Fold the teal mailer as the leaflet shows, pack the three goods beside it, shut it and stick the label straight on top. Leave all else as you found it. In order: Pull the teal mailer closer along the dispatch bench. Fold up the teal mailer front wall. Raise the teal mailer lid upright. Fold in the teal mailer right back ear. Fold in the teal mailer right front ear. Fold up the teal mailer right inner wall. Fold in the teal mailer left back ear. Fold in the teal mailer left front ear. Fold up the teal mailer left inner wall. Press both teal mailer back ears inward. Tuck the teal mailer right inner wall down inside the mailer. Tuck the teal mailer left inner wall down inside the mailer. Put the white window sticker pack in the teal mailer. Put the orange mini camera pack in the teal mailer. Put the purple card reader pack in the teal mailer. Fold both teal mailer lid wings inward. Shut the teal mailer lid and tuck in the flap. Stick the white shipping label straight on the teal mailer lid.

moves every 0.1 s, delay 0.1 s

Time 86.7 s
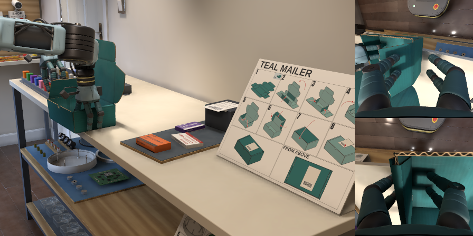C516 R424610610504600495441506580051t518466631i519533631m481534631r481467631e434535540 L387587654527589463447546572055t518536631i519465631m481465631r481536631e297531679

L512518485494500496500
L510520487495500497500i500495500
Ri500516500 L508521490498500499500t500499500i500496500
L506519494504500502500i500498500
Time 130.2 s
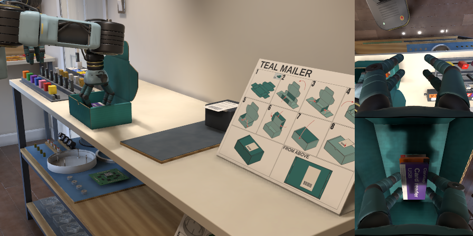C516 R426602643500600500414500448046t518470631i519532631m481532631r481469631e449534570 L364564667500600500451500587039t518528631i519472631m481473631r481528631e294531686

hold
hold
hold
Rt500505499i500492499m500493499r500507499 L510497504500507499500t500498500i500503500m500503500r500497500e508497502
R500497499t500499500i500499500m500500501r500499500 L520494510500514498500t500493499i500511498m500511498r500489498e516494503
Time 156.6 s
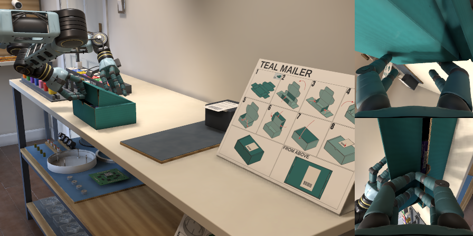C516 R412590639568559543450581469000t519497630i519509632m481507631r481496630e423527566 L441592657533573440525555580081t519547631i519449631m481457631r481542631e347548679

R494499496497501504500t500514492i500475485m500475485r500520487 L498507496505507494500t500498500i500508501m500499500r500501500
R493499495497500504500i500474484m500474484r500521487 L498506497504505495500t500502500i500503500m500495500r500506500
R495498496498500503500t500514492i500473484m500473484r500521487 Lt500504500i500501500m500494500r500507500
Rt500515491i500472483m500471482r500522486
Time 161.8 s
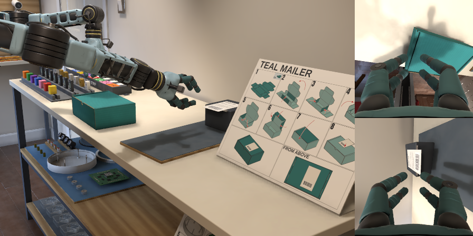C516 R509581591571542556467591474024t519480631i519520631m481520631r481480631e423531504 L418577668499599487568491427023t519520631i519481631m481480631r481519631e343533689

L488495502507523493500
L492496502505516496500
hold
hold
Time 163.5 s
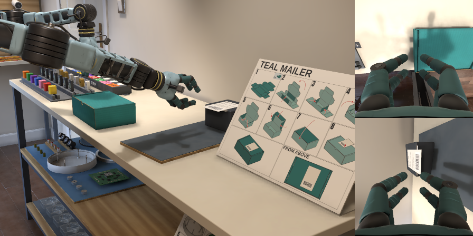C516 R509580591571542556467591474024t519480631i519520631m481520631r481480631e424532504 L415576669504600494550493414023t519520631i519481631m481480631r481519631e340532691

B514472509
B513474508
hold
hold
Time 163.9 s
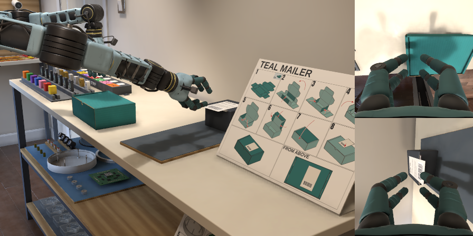C516 R520582588570542558467591474024t519480631i519520631m481520631r481480631e435532501 L425577664503600494552494415023t519520631i519481631m481480631r481519631e347532686

hold
hold
hold
hold
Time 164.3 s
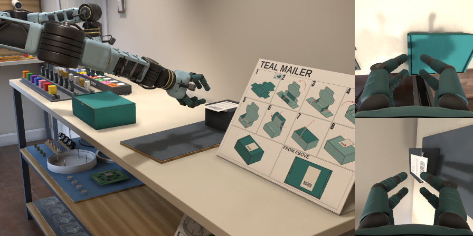C516 R517580590570542558468591473024t519480631i519520631m481520631r481480631e434532501 L421576666504600494552493415023t519520631i519481631m481480631r481519631e346532686

hold
hold
hold
hold
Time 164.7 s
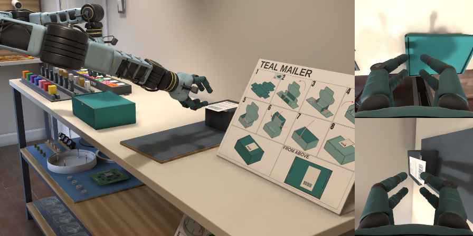C516 R518581590570542558467591473024t519480631i519520631m481520631r481480631e434532501 L422576665503600494552493415023t519520631i519481631m481480631r481519631e346532686

hold
hold
hold
R500514502
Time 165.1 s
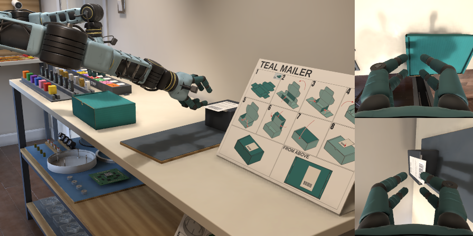C516 R518581590570542558467591473024t519480631i519520631m481520631r481480631e434532501 L422576665503600494552493415023t519520631i519481631m481480631r481519631e346532686

R503527504
R508535507e499537518
R513529510e500532523
R517519513e503521527
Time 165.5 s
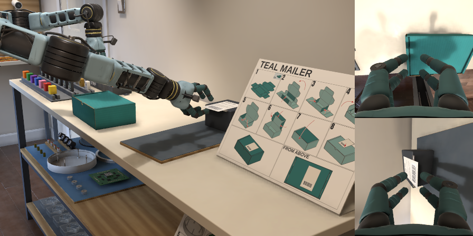C516 R520590592570542558467591473024t519480631i519520631m481520631r481480631e434541505 L422576665503600494552493415023t519520631i519481631m481480631r481519631e346532686

R517509514e505512528
R511503511e504506521
R505499506e502503512
hold
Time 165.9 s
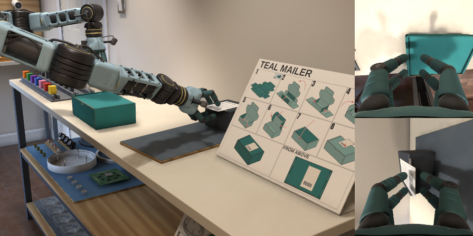C516 R525593596570542558467591473024t519480631i519520631m481520631r481480631e435544512 L422576666503600494552493415023t519520631i519481631m481480631r481519631e346532686

Rt500504500i500495500m500495500r500505500
hold
R498499500t500505500i500495500m500495500
Rt500505500i500495500m500495500r500505500
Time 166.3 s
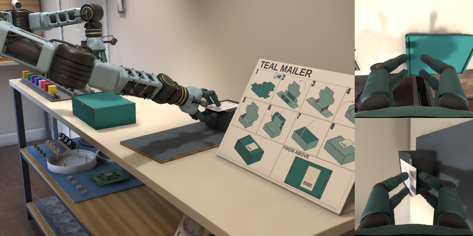C516 R525593596570542558467591473016t519484631i519516631m481516631r481484631e435545512 L422576665503600494552493415023t519520631i519481631m481480631r481519631e346532686

Rt500504500i500495500m500495500r500504500
Rt500505500i500495500m500495500r500504500
Rt500505500i500495500m500495500r500505500
Rt500505500i500495500m500495500
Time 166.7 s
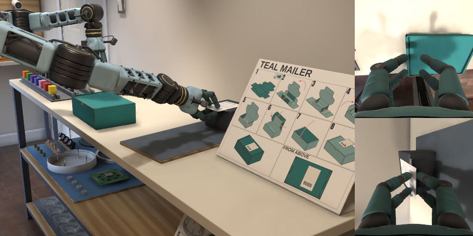C516 R525593596570542558467591473005t519489631i519511631m481510631r481488631e435545512 L422576665503600494552493415023t519520631i519481631m481480631r481519631e346532686

Rt500505500i500495500m500495500r500505500
Rt500505500i500495500m500495500r500505500
Rt500499500r500505500
Rt500503499i500495498m500496498r500504499
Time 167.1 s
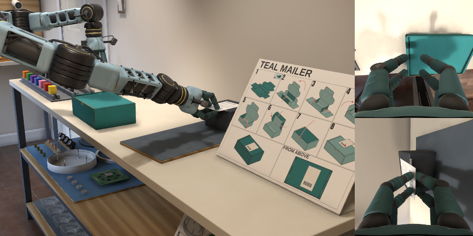C516 R525593596570542558468591473000t519492632i519507632m481507632r481492632e435545512 L422576665503600494552493415023t519520631i519481631m481480631r481519631e346532686

Rt500506497i500490495m500490495r500508496
Rt500511495i500486492m500486492r500513492
hold
Rr500513493
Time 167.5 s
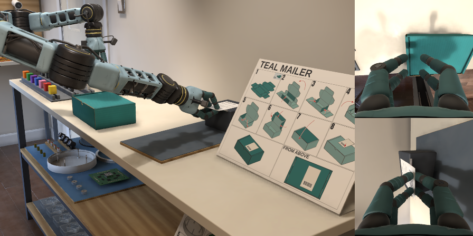C516 R525593596570542558468591473000t519493631i519506631m481505631r481493630e435545512 L422576665503600494552493415023t519520631i519481631m481480631r481519631e346532686

Rt500509496
R497500499i500488494
hold
hold
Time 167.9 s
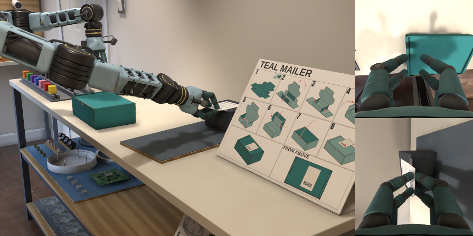C516 R525593596570542558468591473000t519493631i519506631m481505630r481493630e435545512 L422576666503600494552493415023t519520631i519481631m481480631r481519631e346532686

hold
hold
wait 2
R497499499
R498496500499500501500
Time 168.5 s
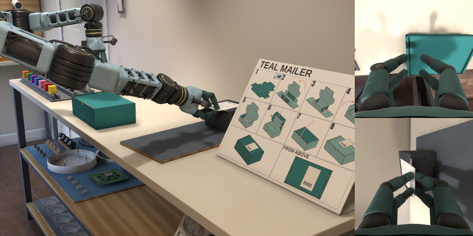C516 R525593596570542558468591473000t519493631i519506631m481505630r481493630e435545512 L422576666503600494552493415023t519520631i519481631m481480631r481519631e346532686

R498492500498500503500
R500486501497500504500
R501482503496500505500
R503478503495500506500
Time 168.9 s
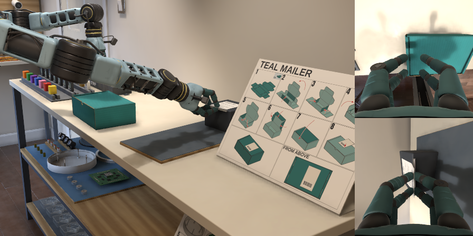C516 R526589596569546556464589471000t519494631i519505630m481505630r481493630e437539513 L422576665503600494552493415023t519520631i519481631m481480631r481519631e346532686

R503475504494500507500
R504474504494500507500
R503474504494500507500m500489495
R501472503
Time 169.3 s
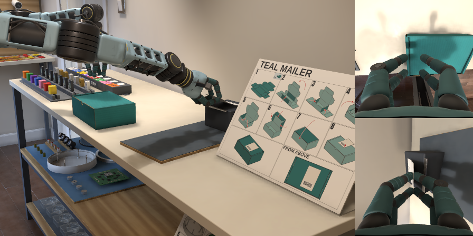C516 R528581597565555553458584465000t519494631i519505630m481505630r481493630e440528516 L422576665503600494552493415023t519520631i519481631m481480631r481519631e346532686

R499470502
R498469500
R494470501
R477477508
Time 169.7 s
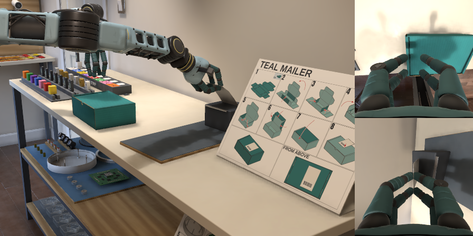C516 R528571598563557552456582464000t519494631i519505630m481505630r481493630e440523515 L422576665503600494552493415023t519520631i519481631m481480631r481519631e346532686

R458486516500501501500
R444491521500502501500
R438494523500503500500e498497492
R436495524500503500500
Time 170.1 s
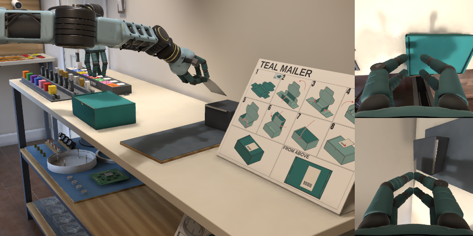C516 R512568604564558551454582464000t519494631i519505630m481505630r481493630e439522510 L422576665503600494552493415023t519520631i519481631m481480631r481519631e346532686

R436496524499503501500
R436497524
R437498524499502502500
R437499524499502502500e504500518
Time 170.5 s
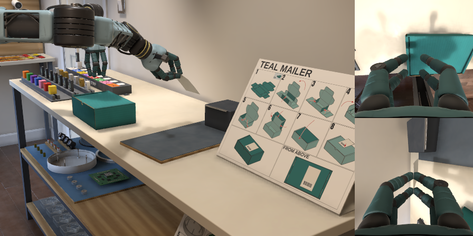C516 R491566611565559548453581465000t519494631i519505630m481505630r481493630e439522511 L422576665503600494552493415023t519520631i519481631m481480631r481519631e346532686

R437499524499503502500e506499524
R436499525e506499529
R436500525499502502500e505499534
R436500524499502502500e504499540
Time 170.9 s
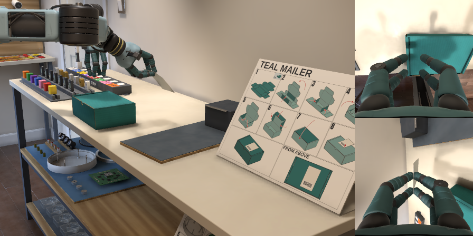C516 R470566620565560545450580466000t519494631i519505630m481505630r481493630e441521519 L422576666503600494552493415023t519520631i519481631m481480631r481519631e346532686

R437500523498503503500e503499543
R439501523498503503500e501500546
R441501522498502503500t500510495m500490495e498502548
R445505520498502503500e496504546
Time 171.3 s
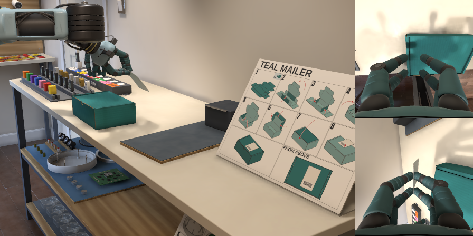C516 R449567628565563542447577466000t519494631i519505630m481505630r481493630e441521534 L422576666503600494552493415023t519520631i519481631m481480631r481519631e346532686

R449508518e494505543
R454510517499501502500
R459510515499501502500
R471507510
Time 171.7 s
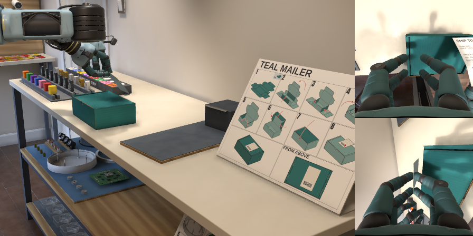C516 R433570634564566540444575465000t519494630i519505630m481505630r481493630e439523549 L422576666503600494552493415023t519520631i519481631m481480631r481519631e346532686

hold
R495501500500500501500
hold
R500499499
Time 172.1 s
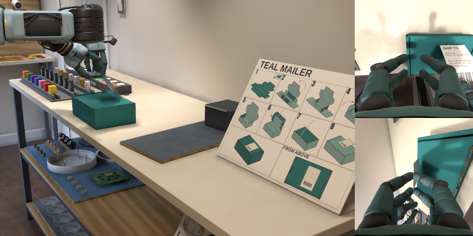C516 R429571635564567539443575465000t519494630i519505630m481505630r481493630e438524552 L422576666504600494552493415023t519520631i519481631m481480631r481519631e346532686

R500500500
R503506501
R504514500500499499500 L501500497
R500518497 L512501487502500501500
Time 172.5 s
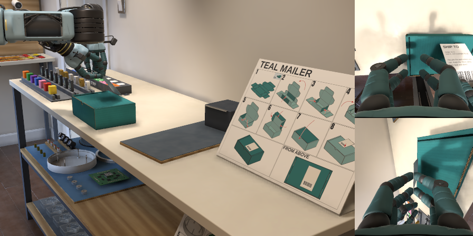C516 R430573636563567539443574465000t519494630i519505630m481505630r481493630e438525552 L422576666504600494552493415023t519520631i519481631m481480631r481519631e346532686

R493519493 L525504475503500502500
R488519491 L534506465504500502500
R488519491 L536509461505500502500
R489520492 L533512461
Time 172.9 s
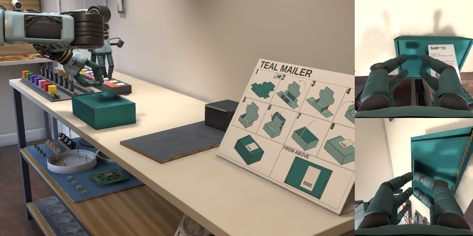C516 R427580634564566540444575465000t519494630i519505630m481505630r481493630e437528552 L432578656501600498552498415023t519520631i519481631m481480631r481519631e358531677

R490519494 L528518462
R492517495 L521526467501500500500
R494514497 L514532473
R496509498 L508532483
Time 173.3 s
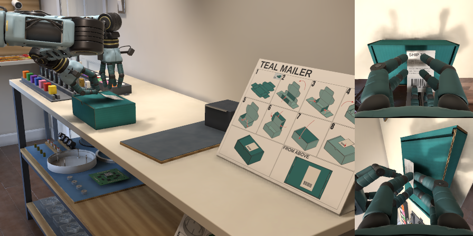C516 R424586632564566540444575465000t519494630i519505630m481505630r481493630e437532553 L440586645499600499552500415023t519520631i519481631m481480631r481519631e366533665

L503528492
L500518497
Rt500507496i500491496m500493497r500510495
Rt500502499i500497499m500498499r500504499 Lt500501500r500501501
